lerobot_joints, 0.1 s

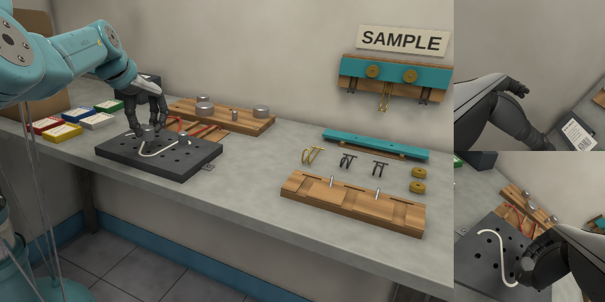R joints -31 46 -6 136 7 -60 45, 287 -301 79, 1 0 -100, 100 -5 1, 24, tips 15 25 124, 21 64 126, 3 65 125. L joints 95 17 -70 92 57 -97 66, 536 45 414, 0 0 -100, -100 0 0, 96, tips 15 12 123, 21 -106 124, 4 -106 125. Torso joints 414. Base. Camera -193 -853 384, 73 51 -45, 58 -81 2
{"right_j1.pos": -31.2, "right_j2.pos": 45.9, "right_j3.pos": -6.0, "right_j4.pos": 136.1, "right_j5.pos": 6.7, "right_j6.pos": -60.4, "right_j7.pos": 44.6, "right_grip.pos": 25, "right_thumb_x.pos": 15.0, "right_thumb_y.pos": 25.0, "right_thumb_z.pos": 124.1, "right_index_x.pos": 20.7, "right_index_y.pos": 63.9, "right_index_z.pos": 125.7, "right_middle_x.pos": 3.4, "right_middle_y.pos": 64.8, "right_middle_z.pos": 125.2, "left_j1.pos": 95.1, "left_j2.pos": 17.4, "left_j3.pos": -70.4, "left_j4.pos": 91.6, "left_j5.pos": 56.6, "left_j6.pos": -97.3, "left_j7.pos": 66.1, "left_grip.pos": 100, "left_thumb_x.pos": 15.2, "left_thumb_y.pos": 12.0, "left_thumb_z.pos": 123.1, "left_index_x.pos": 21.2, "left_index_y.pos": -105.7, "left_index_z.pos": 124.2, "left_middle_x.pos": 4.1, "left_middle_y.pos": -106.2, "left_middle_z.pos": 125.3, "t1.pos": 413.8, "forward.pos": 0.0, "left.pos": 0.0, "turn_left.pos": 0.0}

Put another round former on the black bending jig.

{"right_j1.pos": -32.1, "right_j2.pos": 45.2, "right_j3.pos": -6.3, "right_j4.pos": 134.7, "right_j5.pos": 5.5, "right_j6.pos": -58.7, "right_j7.pos": 44.5, "right_grip.pos": 10, "right_thumb_x.pos": 16.2, "right_thumb_y.pos": 44.0, "right_thumb_z.pos": 119.1, "right_index_x.pos": 20.1, "right_index_y.pos": 50.2, "right_index_z.pos": 121.4, "right_middle_x.pos": 3.9, "right_middle_y.pos": 59.2, "right_middle_z.pos": 123.2, "left_j1.pos": 95.1, "left_j2.pos": 17.4, "left_j3.pos": -70.4, "left_j4.pos": 91.6, "left_j5.pos": 56.6, "left_j6.pos": -97.3, "left_j7.pos": 66.1, "left_grip.pos": 100, "left_thumb_x.pos": 15.2, "left_thumb_y.pos": 12.0, "left_thumb_z.pos": 123.1, "left_index_x.pos": 21.2, "left_index_y.pos": -105.7, "left_index_z.pos": 124.2, "left_middle_x.pos": 4.1, "left_middle_y.pos": -106.2, "left_middle_z.pos": 125.3, "t1.pos": 413.9, "forward.pos": 0.0, "left.pos": -0.2, "turn_left.pos": 0.0}
